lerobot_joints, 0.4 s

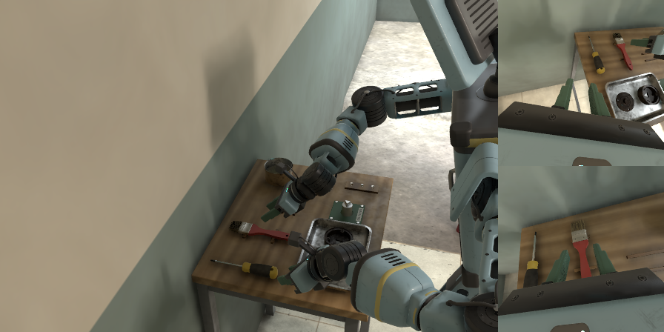R joints 92 -1 -102 75 -144 72 92, 584 70 93, 71 1 -70, 0 -100 -1, 45. L joints 27 93 -28 127 -111 34 22, 438 367 179, 64 -30 -70, -42 -91 1, 30. Torso joints 497. Base. Camera 209 1133 1053, 30 -76 -57, -94 -33 -7
{"right_j1.pos": 92.4, "right_j2.pos": -1.2, "right_j3.pos": -102.4, "right_j4.pos": 75.4, "right_j5.pos": -144.2, "right_j6.pos": 71.7, "right_j7.pos": 92.5, "right_grip.pos": 41, "left_j1.pos": 26.9, "left_j2.pos": 93.2, "left_j3.pos": -27.7, "left_j4.pos": 127.4, "left_j5.pos": -111.4, "left_j6.pos": 33.8, "left_j7.pos": 22.0, "left_grip.pos": 28, "t1.pos": 496.6, "forward.pos": 0.0, "left.pos": 0.0, "turn_left.pos": 0.0}

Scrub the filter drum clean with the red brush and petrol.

{"right_j1.pos": 86.3, "right_j2.pos": -4.3, "right_j3.pos": -104.9, "right_j4.pos": 66.1, "right_j5.pos": -148.5, "right_j6.pos": 65.6, "right_j7.pos": 93.1, "right_grip.pos": 41, "left_j1.pos": 26.9, "left_j2.pos": 93.2, "left_j3.pos": -27.8, "left_j4.pos": 127.5, "left_j5.pos": -111.4, "left_j6.pos": 33.8, "left_j7.pos": 22.0, "left_grip.pos": 28, "t1.pos": 496.6, "forward.pos": 0.1, "left.pos": 0.0, "turn_left.pos": 0.0}
